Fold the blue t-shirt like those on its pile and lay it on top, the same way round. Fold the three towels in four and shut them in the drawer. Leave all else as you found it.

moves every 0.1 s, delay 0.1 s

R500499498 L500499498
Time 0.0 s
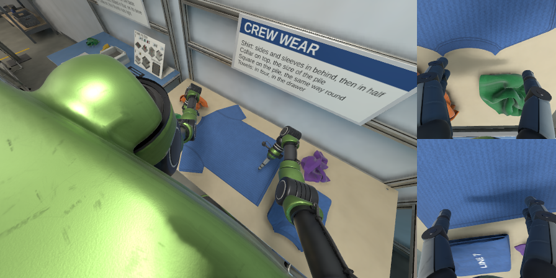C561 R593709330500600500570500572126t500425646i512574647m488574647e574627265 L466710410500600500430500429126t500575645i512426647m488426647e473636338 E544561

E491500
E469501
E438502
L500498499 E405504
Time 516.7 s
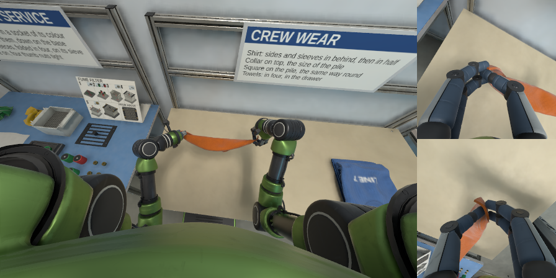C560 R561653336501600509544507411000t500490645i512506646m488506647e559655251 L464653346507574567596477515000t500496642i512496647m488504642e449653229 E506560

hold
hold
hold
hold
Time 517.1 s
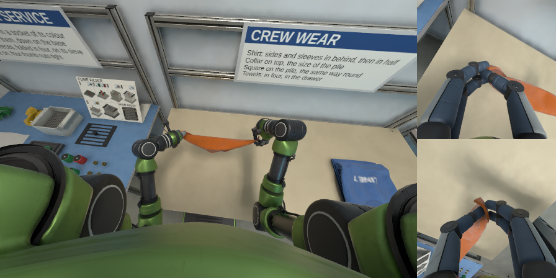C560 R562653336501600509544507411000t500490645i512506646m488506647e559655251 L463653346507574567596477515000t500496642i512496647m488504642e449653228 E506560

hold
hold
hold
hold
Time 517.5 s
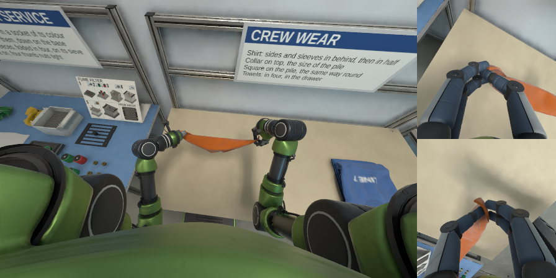C560 R562653336501600509544507411000t500490645i512506646m488506647e559655251 L463653346507574567596477515000t500496642i512496647m488504642e449653228 E506560

hold
hold
hold
hold
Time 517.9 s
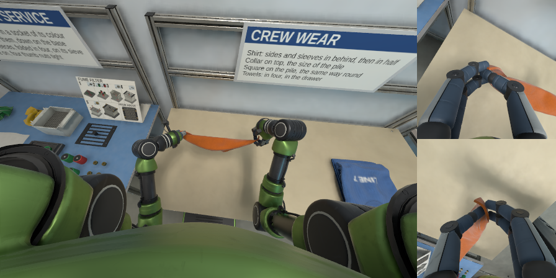C560 R562653336501600509544507411000t500490645i512506646m488506647e559655251 L463653346507574567596477515000t500496642i512496647m488504642e449653228 E506560

R500501500500501500500 L500502500
R501504501 L500505501
R502509503 L500509503
R504513504500502500500 L500513505
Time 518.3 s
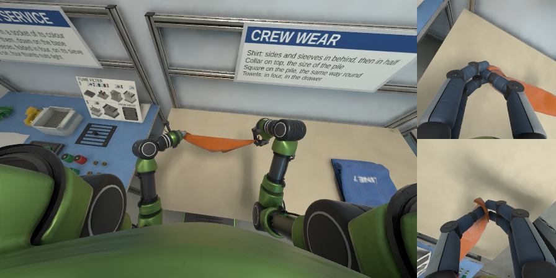C560 R562653336501600508544507410000t500490645i512506646m488506647e559655251 L464653346507574567596477515000t500496642i512496647m488504642e449653228 E506560

R505518507 L500517508
R505521511501503500500 L500521511
R504523515500502500500 L501522515
R503523518 L502523518
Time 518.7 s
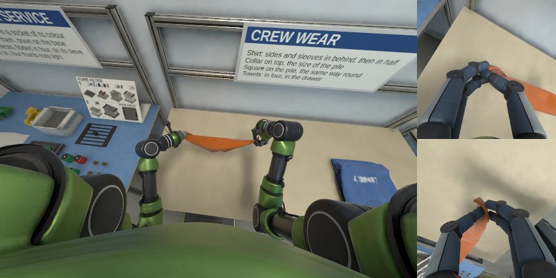C560 R563658339501600508542507409000t500490645i512506646m488506647e559655250 L464659349507574567596477515000t500496642i512496647m488504642e449653229 E506560

R503521521499501500500 L502521521
R503520523499500500500 L502520523
R503518524499500501500 L503519524
R502518524499500501500 L503518524
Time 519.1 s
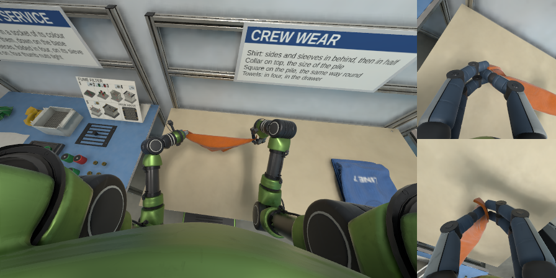C560 R564666346501600507541506409000t500490645i512506646m488506647e559655252 L464666356507574567596477515000t500496642i512496647m488504642e448654233 E506560

R502519523499500500500 L503519523
R502520523499500500500 L502519523
R503520522499500500500 L502520522
R503521522499500500500 L502521522
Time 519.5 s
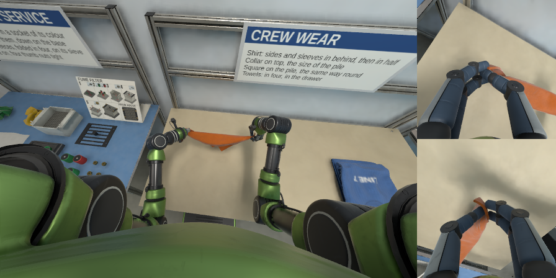C560 R565673353501600505541504409000t500490645i512506646m488506647e560654257 L465673364507574567596477515000t500496642i512496647m488504642e448655240 E506560

R503521522498500500500 L502522521
R502522521 L503522521
R502522521 L503522521
R502522521499500500500 L502522520
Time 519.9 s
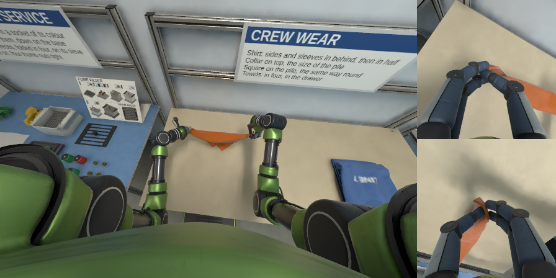C560 R566680361501600503541502409000t500490645i512506646m488506647e560653263 L466680371507574567596477515000t500496642i512496647m488504642e447656246 E506560

R503522520 L502522520
R503522520498500500500 L502522520
R503522520 L502522520
R502522521 L502522520
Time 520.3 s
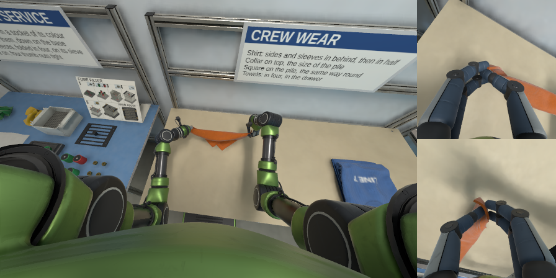C560 R567688368501600501541501409000t500490645i512506646m488506647e561651268 L467688379507574567596477515000t500496642i512496647m488504642e447656252 E506560

R502523521 L502522521
R502522521 L502522520
R502523520 L502522520
R502522520 L502522520
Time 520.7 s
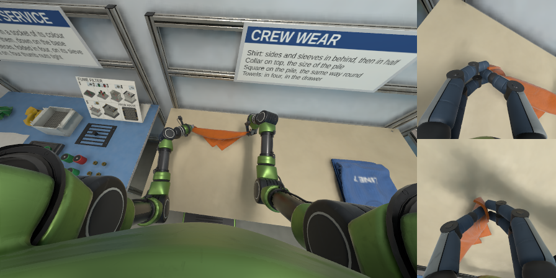C560 R568695375501600500541500409000t500490645i512506646m488506647e562649274 L467696386507574567596477515000t500496642i512496647m488504642e447655259 E506560

R502522519 L503522519
R502520519 L502521519
R502518516 L502519516
R502515513 L501515513
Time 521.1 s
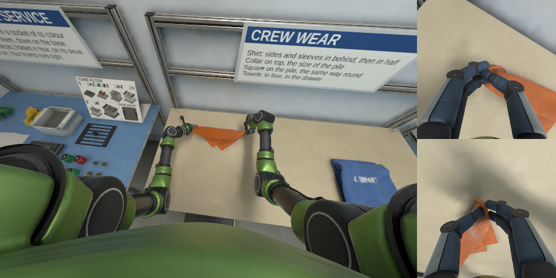C560 R568703382501600500541500409000t500490645i512506646m488506647e563646280 L468703392507574567596477515000t500496642i512496647m488504642e447654266 E506560

R501511510 L501511510
R501508506 L500508507
R500504503
hold
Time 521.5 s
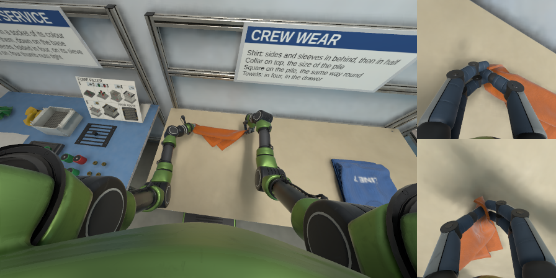C560 R569708386501600500541500409000t500490645i512506646m488506647e563644284 L469708396507574567596477515000t500496642i512496647m488504642e447653271 E506560

hold
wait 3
R503500499 L503500499
R506500499500501500500 L506500499
R510500499 L510500499
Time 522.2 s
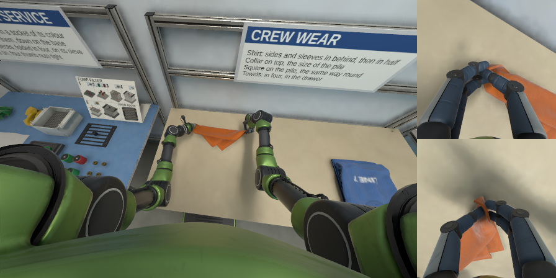C560 R569708387501600500541500409000t500490645i512506646m488506647e563644285 L469708397507574567596477515000t500496642i512496647m488504642e447653272 E506560

R515501499 L514500499500500499500
R520502499500501500500 L519501498
R524502498 L524502498
R527502498500502500500 L527502498500500499500
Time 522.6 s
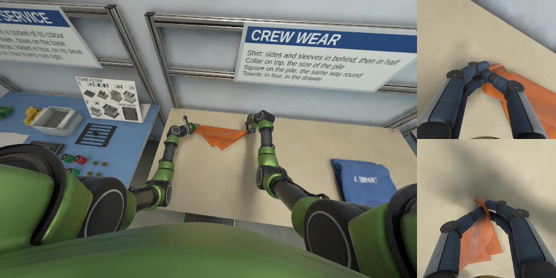C560 R573709387501600500540500408000t500490645i512506646m488506647e565644285 L473709397508574567596476515000t500496642i512496647m488504642e448653272 E506560

R529503498 L529502499
R530503498500502500500 L530502499500501499500
R531503499 L530502498499501499500
R531503498500502500500 L530502498500501498500
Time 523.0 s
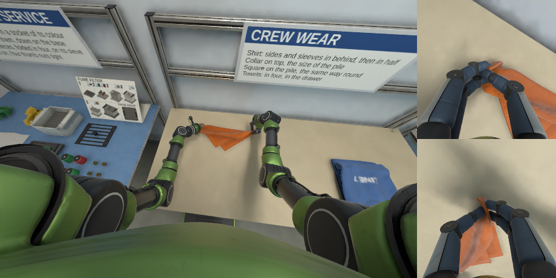C560 R582710386500600500538500408000t500490645i512506646m488506647e568642287 L482710397508574567596476515000t500496642i512496647m488504642e450653273 E506560

R530503498 L530501498
R531503498500502500500 L530502498
R530502498 L530502498500500499500
R530503498500502500500 L530502498499501499500
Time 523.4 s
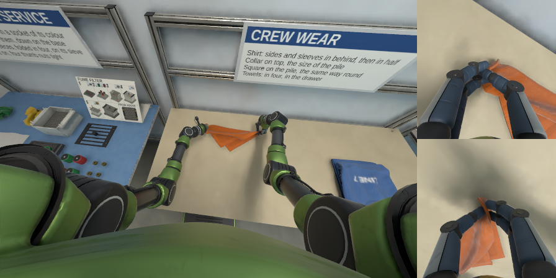C560 R593711386500600500537500407000t500490645i512506646m488506647e573641288 L492711396510574567596474514000t500496642i512496647m488504642e452652275 E506560

R530503498 L530502499
R530503499 L530502499500501498500
R530503498501502499500 L529502498
R530502499 L528502498
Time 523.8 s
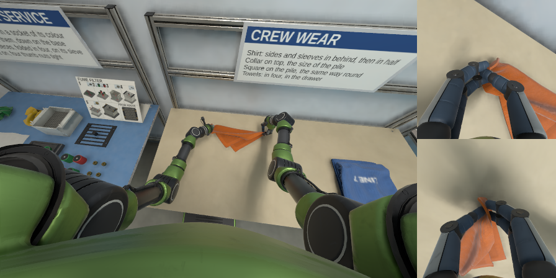C560 R603713386500600500535500406000t500490645i512506646m488506647e577638291 L502712396511574566595474514000t500496642i512496647m488504642e455651277 E506560

R528502498500502500500 L528501498500500499500
R524501498500501500500 L524501498
R520501498500501500500 L520501498
R515501498 L515501499500501499500
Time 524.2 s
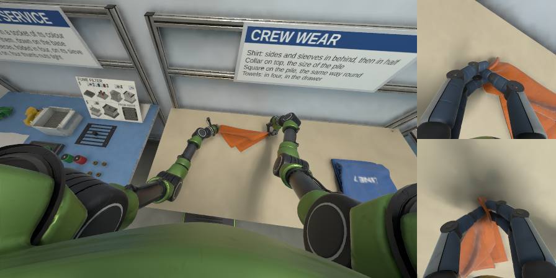C560 R612714386500600500533500406000t500490644i512506646m488506647e582635293 L512713396512574566595472514000t500496642i512496647m488504642e458650279 E506560

R510500499 L510500499
R506500499 L505500499
hold
hold
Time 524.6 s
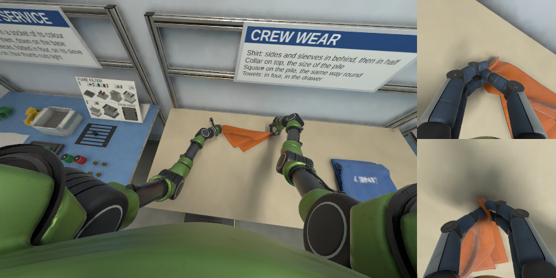C560 R617715386500600500533500406000t500491644i512506646m488505647e585632295 L516713396513574566595472513000t500496642i512496647m488504642e459650281 E506560

L500499499
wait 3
R498498498
R497498498 L498499499
hold
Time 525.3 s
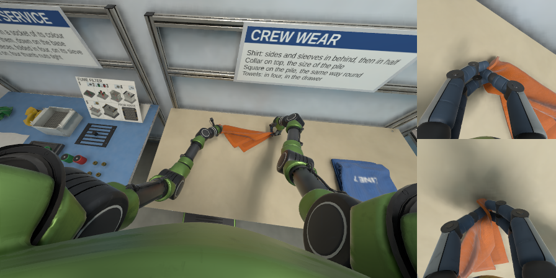C560 R617715386500600500533500406000t500491644i512506646m488505647e585632295 L516713396513574566595472513000t500496642i512496647m488504642e460650281 E506560

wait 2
R499498499t500530480m500474484
Rt500520488i500485491m500484490
Rt500498498i500505499m500505498
Rt500482502i500520501m500520500
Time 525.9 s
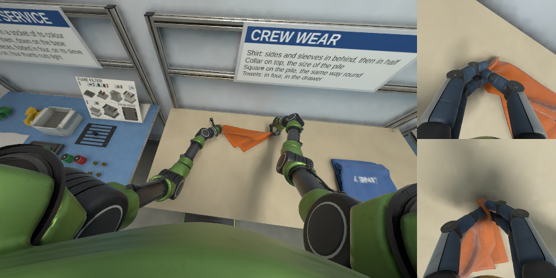C560 R616715385500600500533500406000t500491644i512506646m488506646e584633295 L516713396513574566595472513000t500496642i512496647m488504642e460650281 E506560

Rt500479503i500522501m500522501
Rt500482502i500518501m500519501
Rt500493500i500508500m500508500
Ri500502500m500502500
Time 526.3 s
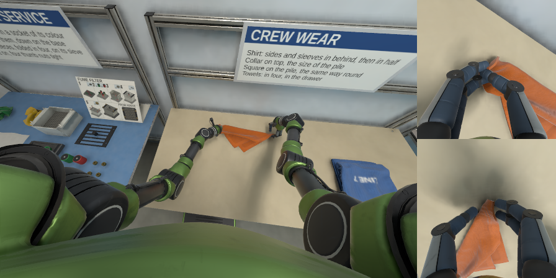C560 R617714385500600500533500406035t500473646i512525647m488526647e585633295 L516713396513574566595472513000t500496642i512496647m488504642e460650281 E506560

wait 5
R500497498
R502494498
R503490497
R503486497
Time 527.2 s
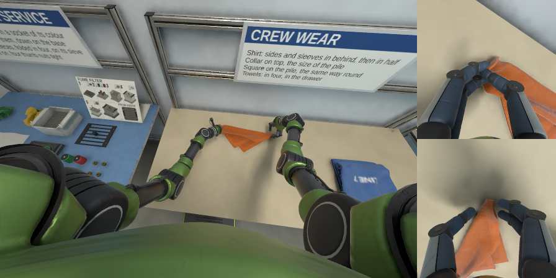C560 R617714385500600500533500406039t500472645i512528646m488528647e585633294 L516713396513574566595472513000t500496642i512496647m488504642e460650281 E506560

R501482496
R500480496
R499484496
R499490498
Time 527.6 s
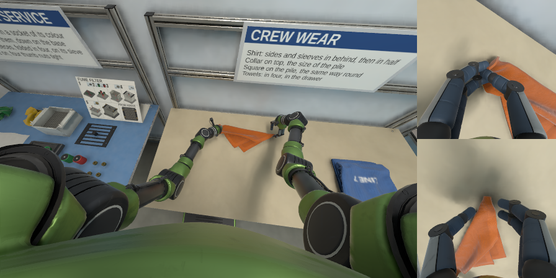C560 R618709384500600500533500406039t500472645i512528646m488528647e584635292 L516713396513574566595472513000t500496642i512496647m488504642e460650281 E506560

hold
L499499499
hold
hold
R497494497500498500500
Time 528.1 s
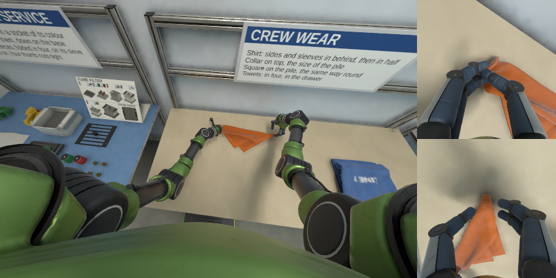C560 R618707384500600500533500406039t500472645i512528646m488528647e584635292 L516713396513574566595472513000t500496642i512496647m488504642e460650281 E506560

R494489495500495500500
R490482491500490500500
R486478488500485500500
R481481486500481500500
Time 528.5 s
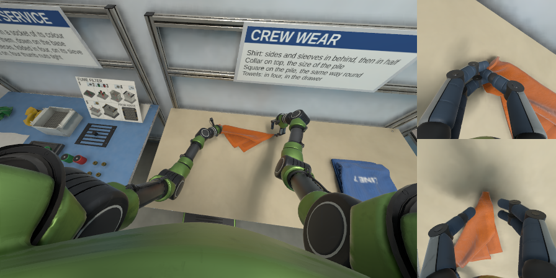C560 R616704383500600500537500407039t500472645i512528646m488528647e583636290 L516713396513574566595472513000t500496642i512496647m488504642e459650281 E506560

R477489486500479500500
R473495486500477500500
R471498487500477500500
R468500487500477500500
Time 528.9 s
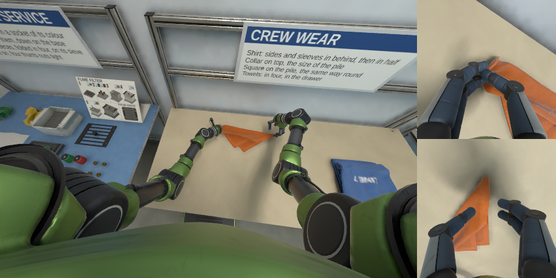C560 R610700379501600501557500418039t500472645i512528646m488528647e580639287 L516713396513574566595472513000t500496642i512496647m488504642e460650281 E506560

R467500488499477500500
R466500488499476500500
R465500488499476500500
R465500488500477500500
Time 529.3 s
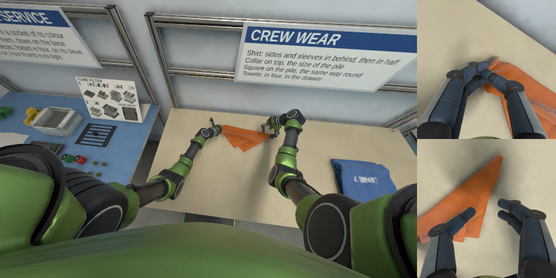C560 R599700375501600500577500436039t500472645i512528646m488528647e577642285 L516713396513574566595472513000t500496642i512496647m488504642e460650281 E506560

R465501488500477501500
R466501488500477501500
R466501488500477500500
R467503487500477500500
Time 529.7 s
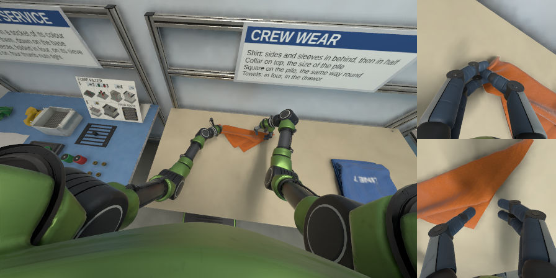C560 R588701372500600501591500459039t500472645i512528646m488528647e573644283 L516713396513574566595472513000t500496642i512496647m488504642e460650281 E506560

R468505486499477500500
R469508486499477500500
R469511486500477500500
R470513486500477500500
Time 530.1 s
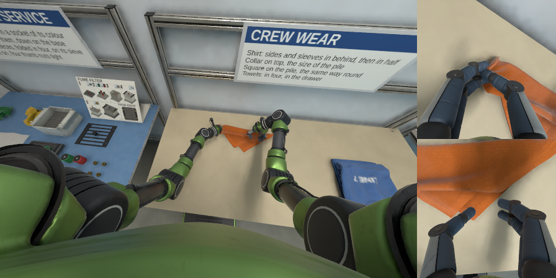C560 R578702367501600500599499485039t500472645i512528646m488528647e569645282 L516713396513574566595472513000t500496642i512496647m488504642e460650281 E506560

R472514486500479501500
R477512489500483500500
R484509491499487500500
R490505494
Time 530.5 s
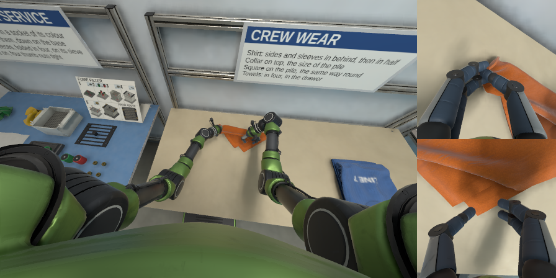C560 R569707363500600501600500509039t500472645i512528646m488528647e566646280 L516713396513574566595472513000t500496642i512496647m488504642e460650281 E506560

R495502497
hold
hold
hold
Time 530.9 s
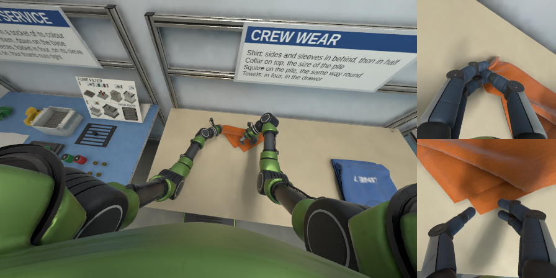C560 R566709362501600500599499516039t500472645i512528646m488528647e565646280 L516713396513574566595472513000t500496642i512496647m488504642e460650281 E506560

hold
hold
R500500499
hold
hold
R500499500
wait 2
R500499499
R500502498
R499507497
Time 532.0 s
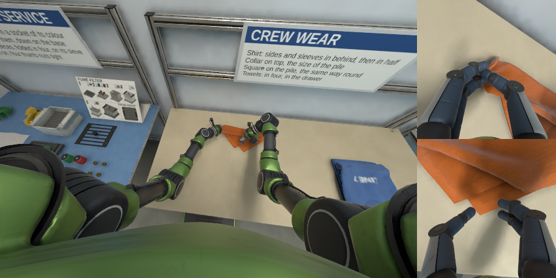C560 R566709362500600500599500515039t500472645i512528646m488528647e565646281 L516713396513574566595472513000t500496642i512496647m488504642e460650281 E506560

R499513496
R499518496
R499520496
R499519496
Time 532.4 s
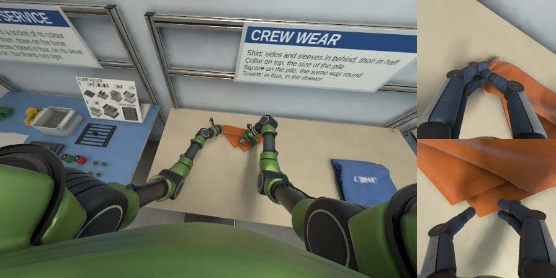C560 R566713362500600500599500515039t500472645i512528646m488528647e565646280 L516713396513574566595472513000t500496642i512496647m488504642e460650281 E506560

R499514497
R499508498
hold
hold
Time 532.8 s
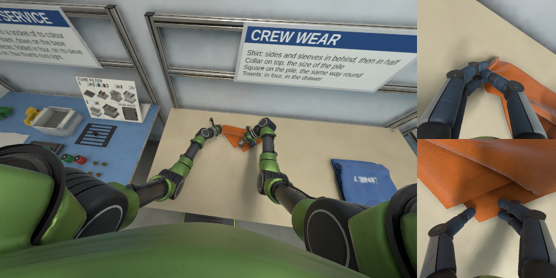C560 R566718361500600500599500515039t500472645i512528646m488528647e565646280 L516713396513574566595472513000t500496642i512496647m488504642e460650281 E506560

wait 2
R500501499
R500502499
R500503499
R500502499
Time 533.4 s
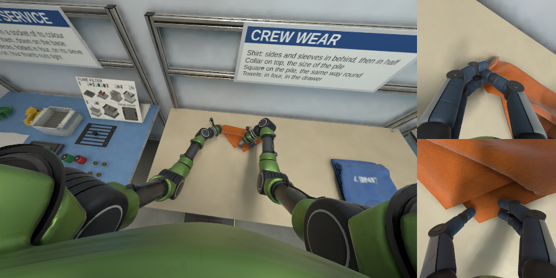C560 R566719361500600500599500515039t500472645i512528646m488528647e565646280 L516713396513574566595472513000t500496642i512496647m488504642e460650281 E506560

R500502499
R499502499
R499503499
hold
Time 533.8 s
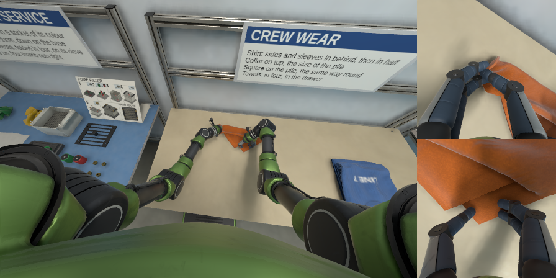C560 R566719361501600500599500515038t500472645i512527646m488527646e566646281 L516713396513574566595472513000t500496642i512496647m488504642e460650281 E506560

hold
hold
Rt500500501
Ri500499501
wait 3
Rt500505500i500495500m500496500
Rt500506500i500494500m500495500
